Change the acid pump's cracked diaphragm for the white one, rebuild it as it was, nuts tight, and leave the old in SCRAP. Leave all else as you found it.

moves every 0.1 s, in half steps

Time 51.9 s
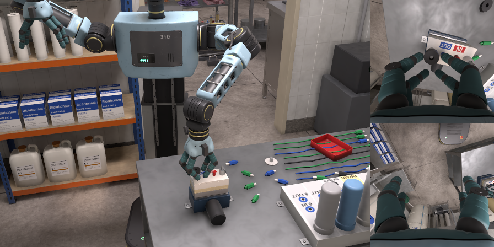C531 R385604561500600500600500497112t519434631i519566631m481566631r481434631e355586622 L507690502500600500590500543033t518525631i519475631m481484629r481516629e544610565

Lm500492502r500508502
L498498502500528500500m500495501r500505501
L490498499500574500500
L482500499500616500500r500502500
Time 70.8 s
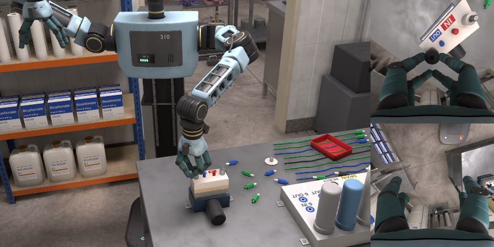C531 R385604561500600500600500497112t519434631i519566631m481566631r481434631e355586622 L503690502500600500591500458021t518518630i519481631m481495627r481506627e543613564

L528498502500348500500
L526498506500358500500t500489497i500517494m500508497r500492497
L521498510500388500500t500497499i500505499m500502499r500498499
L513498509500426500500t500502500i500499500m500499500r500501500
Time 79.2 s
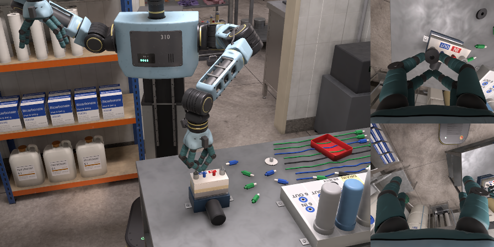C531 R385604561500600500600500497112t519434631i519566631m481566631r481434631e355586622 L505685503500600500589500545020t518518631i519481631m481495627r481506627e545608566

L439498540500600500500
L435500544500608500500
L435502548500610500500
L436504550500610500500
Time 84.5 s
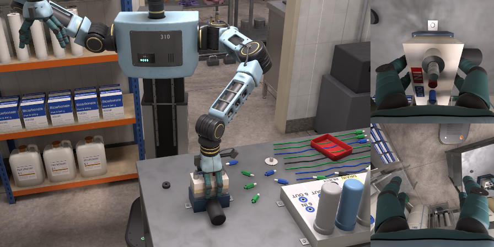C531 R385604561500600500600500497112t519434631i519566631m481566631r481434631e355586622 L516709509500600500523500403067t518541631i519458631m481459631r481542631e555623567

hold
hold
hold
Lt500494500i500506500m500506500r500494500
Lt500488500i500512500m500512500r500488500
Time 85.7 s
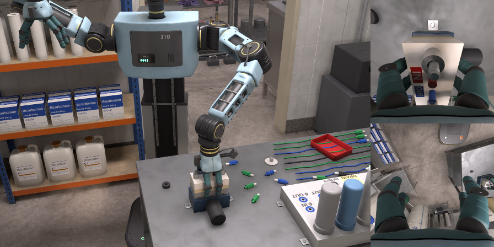C531 R385604561500600500600500497112t519434631i519566631m481566631r481434631e355586622 L516709509500600500523500403053t518535631i519466631m481466631r481535631e555623567

L502456502
L500440502e504466504
L500426502
L500420502
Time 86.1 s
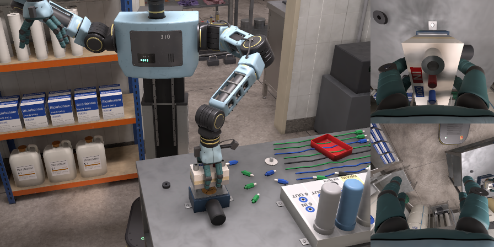C531 R385604561500600500600500497112t519434631i519566631m481566631r481434631e355586622 L515699509500600500523500403053t518534631i519466631m481466631r481535631e556618568

L500418502
L500422504
L502428504
L502438502
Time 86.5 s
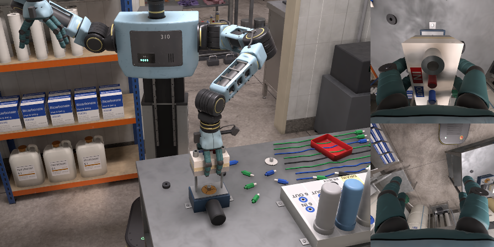C531 R385604561500600500600500497112t519434631i519566631m481566631r481434631e355586622 L516687509500600500523500403053t518534631i519466631m481466631r481535631e558612569

L502458502
hold
hold
hold
L500496504
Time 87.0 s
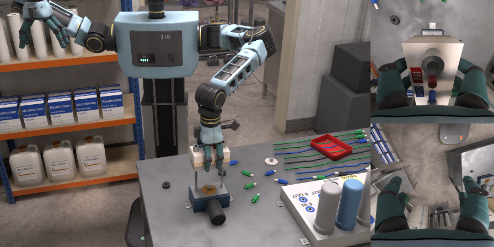C531 R385604561500600500600500497112t519434631i519566631m481566631r481434631e355586622 L516684508500600500523500403053t518534631i519466631m481466631r481535631e559610570

hold
L497496518
L493496542
L485496571
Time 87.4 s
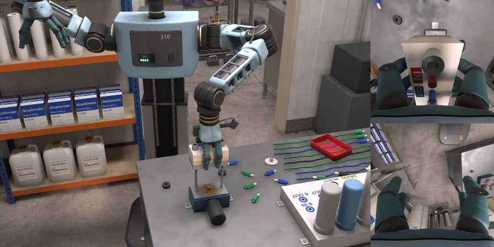C531 R385604561500600500600500497112t519434631i519566631m481566631r481434631e355586622 L514684512500600500523500403053t518534631i519466631m481466631r481535631e560609571

L481494597
L476500615
L476510621e536484529
L476532615e523494518
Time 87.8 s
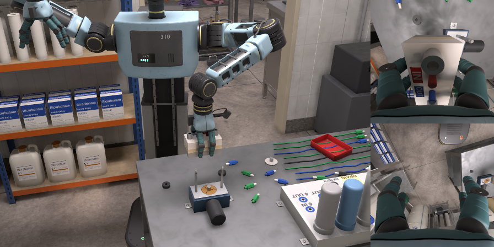C531 R385604561500600500600500497112t519434631i519566631m481566631r481434631e355586622 L510685530500600499523499403053t518534631i519466631m481466631r481535631e567607576

L479560597e514508507
L485586571e499524492
L491604543e489542481
L496614524e488566477
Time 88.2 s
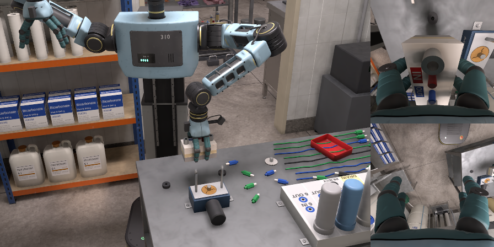C531 R385604561500600500600500497112t519434631i519566631m481566631r481434631e355586622 L507700541500600500523500403053t518534631i519466631m481466631r481535631e568610575

L499618512
L502608506
L502586504
L502562504
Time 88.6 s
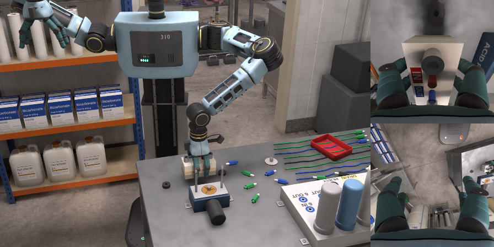C531 R385604561500600500600500497112t519434631i519566631m481566631r481434631e355586622 L508718542500600500523500403053t518534631i519466631m481466631r481535631e565621572

L502542502
L502528502t500494500i500509499m500510499r500491499e498524498
Lt500499500i500499500m500499500r500499500e500518502
Lt500502500i500498500m500498500r500502500
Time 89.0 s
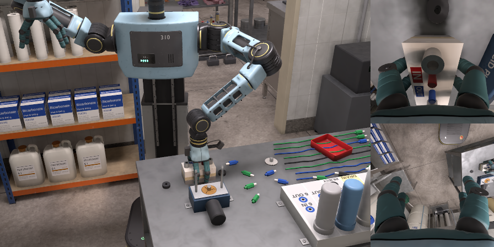C531 R385604561500600500600500497112t519434631i519566631m481566631r481434631e356586622 L508723542500600500523500403055t518535631i519464631m481464631r481535631e564625571

Lt500504500i500496500m500496500r500504500
Lt500511500i500490500m500490500r500511500
Lt500511500i500488500m500488500r500513500
Lt500507500i500492500m500488500r500512500
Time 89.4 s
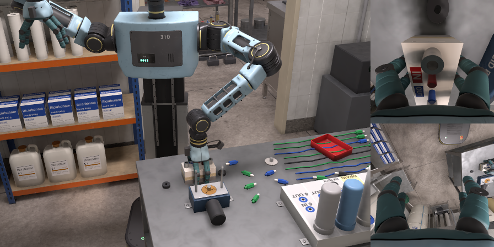C531 R385604561500600500600500497112t519434631i519566631m481566631r481434631e355586622 L507723542500600500523500403074t518546631i519455631m481456631r481545631e564625571

Li500497500m500491499r500509499
Lm500494499
Lt500499500i500502500m500499500r500501500
Lt500494500i500509500m500510501r500490501
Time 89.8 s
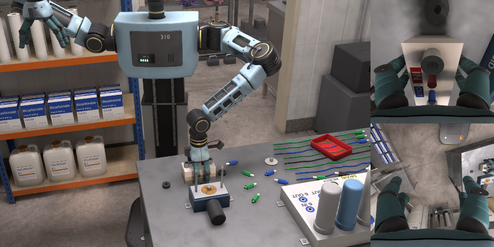C531 R385604561500600500600500497112t519434631i519566631m481566631r481434631e355586622 L508723542500600500523500403076t518546631i519454631m481450631r481551631e564625571

Lt500489500i500517500m500520501r500481501
Lt500486499i500521498m500523499r500477499
Lt500505500i500494500m500497500r500502500
Li500487499m500489499r500510499
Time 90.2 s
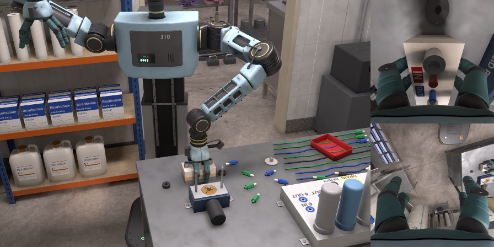C531 R385604561500600500600500497112t519434631i519566631m481566631r481434631e355586622 L508723542500600500523500403061t518540631i519463631m481463631r481538631e564625571

Lt500511500i500485499m500485499r500513499
Lt500504500i500493500m500489499r500510499
Lt500502500r500507499
L500484502t500502500i500499500m500499500r500502500
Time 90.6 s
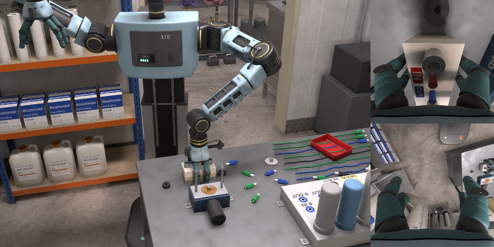C531 R385604561500600500600500497112t519434631i519566631m481566631r481434631e355586622 L508723542500600500523500403079t518547631i519452631m481450631r481550630e564625571

L500460502t500502500r500499500
L502424502t500501500m500502501r500498501
L502392502t500498500i500503500m500504501r500496501
L502370502t500488500i500513500m500513500r500487500
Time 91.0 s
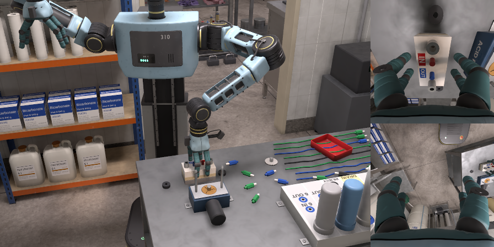C531 R385604561500600500600500497112t519434631i519566631m481566631r481434631e355586622 L508710542500600500523500403078t518547631i519453631m481453631r481547631e567620573

L500360500500502500500r500488500
L501364488500518500500t500488500i500513500m500511500r500488500e515442521
L502372468502538500500t500488500i500512500m500512500r500488500
L506402446502562498500t500488500i500512500m500512500r500488500
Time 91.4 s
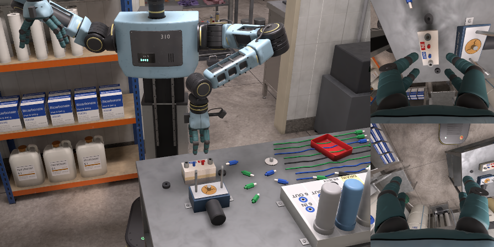C531 R385604562500600500600500497112t519434631i519566631m481566631r481434631e355586622 L508687539500600499510499400047t518531631i519468631m481467631r481533631e571611577

L507436428502580498500t500488500i500512500m500512500r500488500
L510468416500592500500t500495500i500505500m500507500r500493500
L512486411500596500500t500495500i500505500m500505500r500495500
L516500411500598500500t500498500i500502500
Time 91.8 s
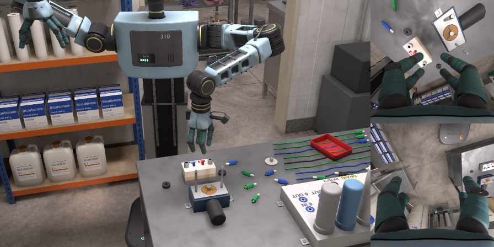C531 R385604561500600500600500497112t519434631i519566631m481566631r481434631e355586622 L510681525500600501458501409030t518522631i519477631m481476631r481524631e567610574

L518510411498596500500t500494498i500507498m500507498r500493498
L517536429498578500500t500499500i500501500m500501500r500499500
L511566453498554500500i500501500m500501500r500499500
L508590476498528500500i500499501e475538482
